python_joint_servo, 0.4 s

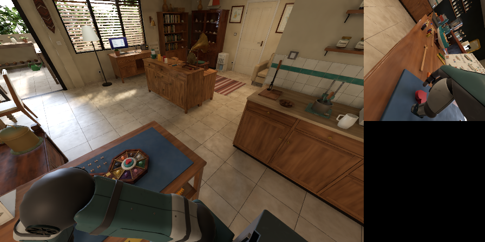R joints -50 41 115 -16 -24, 413 418 884, 24 -9 -97, 37 93 0, 33, tips 15 14 124, 16 80 125, 6 43 74. Torso joints 685. Base. Camera 2 113 1650, 57 -55 -61, -70 -72 0
arm.servo_j([-0.868, 0.717, 2.014, -0.280, -0.415])
arm.gripper.move(0.033)
arm.move_thumb(0.015, 0.014, 0.124)
arm.move_index(0.016, 0.080, 0.125)
arm.move_middle(0.006, 0.043, 0.074)
torso.move(0.685)
base.move(0.000, 0.000, 0.000)

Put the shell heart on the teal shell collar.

arm.servo_j([-0.868, 0.732, 2.010, -0.292, -0.414])
arm.move_thumb(0.015, 0.013, 0.124)
arm.move_middle(0.007, 0.043, 0.074)
